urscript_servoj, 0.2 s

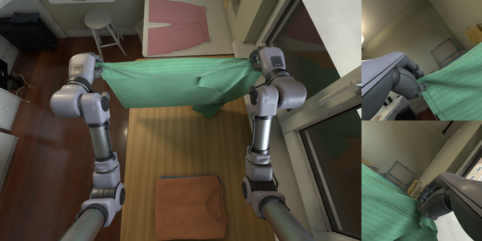R joints 19 6 111 5 -55 2, 640 -296 437, 63 1 -78, 78 1 63, 0, tips 16 45 122, 22 60 126, 5 58 126, -11 52 122, -29 52 109. L joints 19 3 113 1 -56 2, 632 285 439, 63 1 -78, -78 -1 -63, 0, tips 16 -44 122, 22 -60 126, 5 -58 125, -11 -54 122, -29 -54 109. Torso joints 674. Base. Camera 216 -2 921, 36 -1 -93, -4 -100 0
servoj([0.3364, 0.1132, 1.9435, 0.0959, -0.9517, 0.0420]) # right
rq_move(255) # right
set_thumb([0.016, 0.045, 0.122]) # right
set_index([0.022, 0.060, 0.126]) # right
set_middle([0.005, 0.058, 0.126]) # right
set_ring([-0.011, 0.052, 0.122]) # right
set_little([-0.029, 0.052, 0.109]) # right
servoj([0.3241, 0.0479, 1.9732, 0.0149, -0.9719, 0.0340]) # left
rq_move(255) # left
set_thumb([0.016, -0.044, 0.122]) # left
set_index([0.022, -0.060, 0.126]) # left
set_middle([0.005, -0.058, 0.125]) # left
set_ring([-0.011, -0.054, 0.122]) # left
set_little([-0.029, -0.054, 0.109]) # left
set_torso([0.674])
set_base([0.000, 0.000, 0.0000])

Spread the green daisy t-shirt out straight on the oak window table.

servoj([0.3626, 0.0949, 1.8540, 0.0796, -0.8978, 0.0322]) # right
set_thumb([0.019, 0.071, 0.107]) # right
set_index([0.020, 0.038, 0.116]) # right
set_middle([0.005, 0.047, 0.121]) # right
set_ring([-0.011, 0.051, 0.122]) # right
servoj([0.3452, 0.0451, 1.8893, 0.0148, -0.9179, 0.0299]) # left
set_thumb([0.019, -0.070, 0.108]) # left
set_index([0.020, -0.040, 0.118]) # left
set_middle([0.005, -0.048, 0.121]) # left
set_ring([-0.011, -0.053, 0.121]) # left
set_little([-0.030, -0.054, 0.109]) # left
set_base([0.000, 0.000, 0.0001])
